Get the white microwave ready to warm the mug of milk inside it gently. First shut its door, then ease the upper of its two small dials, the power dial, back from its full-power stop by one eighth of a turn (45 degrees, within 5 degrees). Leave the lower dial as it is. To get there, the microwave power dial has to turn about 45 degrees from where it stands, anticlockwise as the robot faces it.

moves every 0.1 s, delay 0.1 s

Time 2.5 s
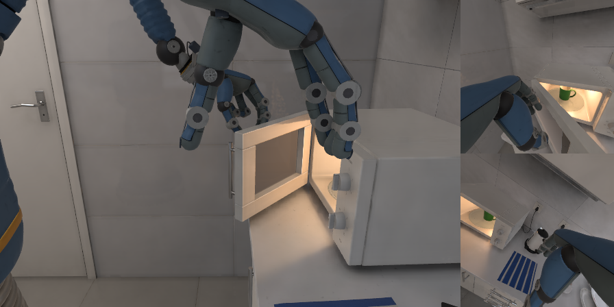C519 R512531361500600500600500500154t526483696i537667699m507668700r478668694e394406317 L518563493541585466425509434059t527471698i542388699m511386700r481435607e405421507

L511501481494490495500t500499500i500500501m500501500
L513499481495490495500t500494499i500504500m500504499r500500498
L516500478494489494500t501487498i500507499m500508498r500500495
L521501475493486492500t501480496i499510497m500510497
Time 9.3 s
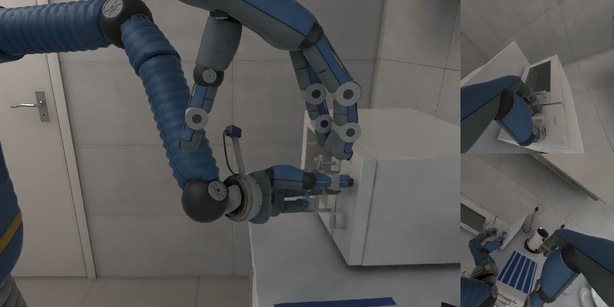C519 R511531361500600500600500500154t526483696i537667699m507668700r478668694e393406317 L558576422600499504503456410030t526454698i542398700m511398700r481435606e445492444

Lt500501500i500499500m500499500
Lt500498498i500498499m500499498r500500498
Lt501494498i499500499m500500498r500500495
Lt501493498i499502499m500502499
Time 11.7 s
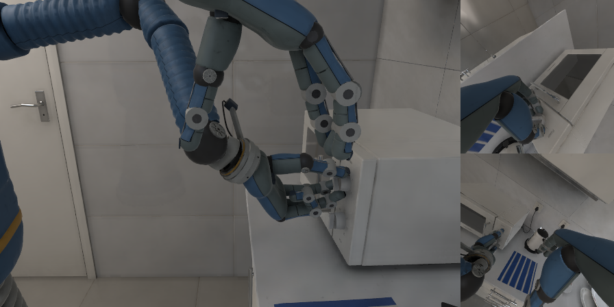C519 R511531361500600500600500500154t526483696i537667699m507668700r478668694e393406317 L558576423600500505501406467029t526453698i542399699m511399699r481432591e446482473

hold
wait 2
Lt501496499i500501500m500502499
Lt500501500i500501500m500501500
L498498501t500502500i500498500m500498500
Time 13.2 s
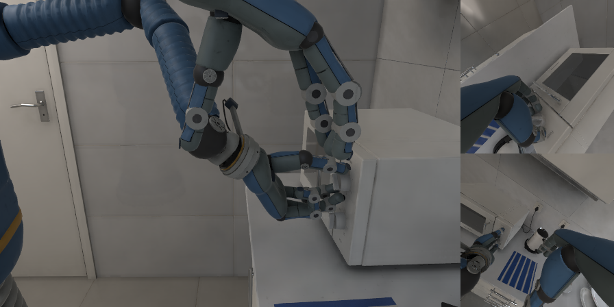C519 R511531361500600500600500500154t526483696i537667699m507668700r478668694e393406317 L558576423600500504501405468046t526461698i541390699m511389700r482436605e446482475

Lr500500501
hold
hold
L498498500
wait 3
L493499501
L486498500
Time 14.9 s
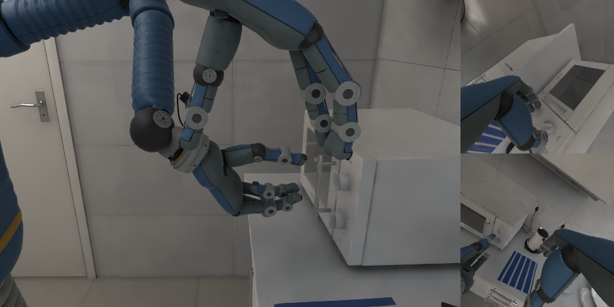C519 R511531361500600500600500500154t526483696i537667699m507668700r478668694e393406317 L532571422600501503501405469077t526476698i541374699m511373700r482436606e444471480

L486492500
L494495500
L499498500500499499500
hold
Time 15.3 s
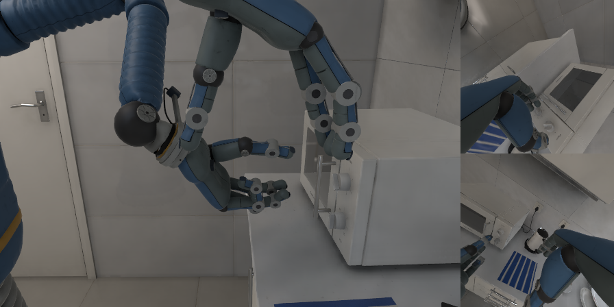C519 R512531361500600500600500500154t526483696i537667699m507668700r478668694e393406317 L528570421600500504501405469080t526478698i541373699m511372700r482436606e443470479

L499498501
hold
hold
hold
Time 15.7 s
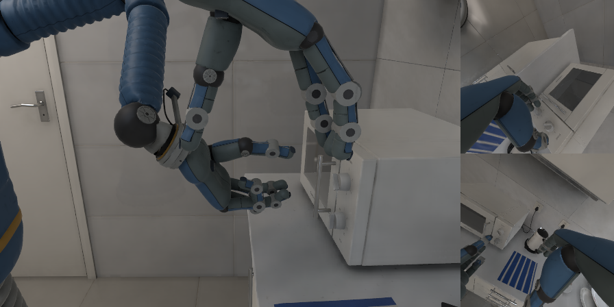C519 R511531361500600500600500500154t526483696i537667699m507668700r478668694e393406317 L528570421600500504501405469080t526478698i541373699m511372700r482436606e443470479

hold
hold
hold
hold
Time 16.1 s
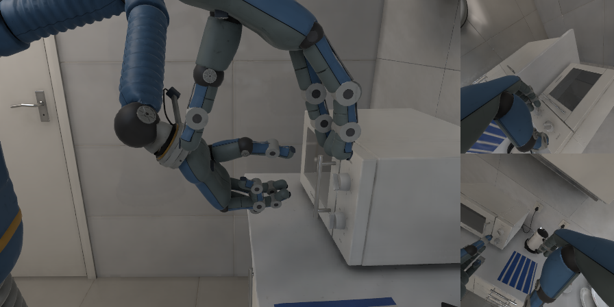C519 R511531361500600500600500500154t526483696i537667699m507668700r478668694e393406317 L528570422600500504501405468080t526478698i541373699m511372700r482436606e443470479

done
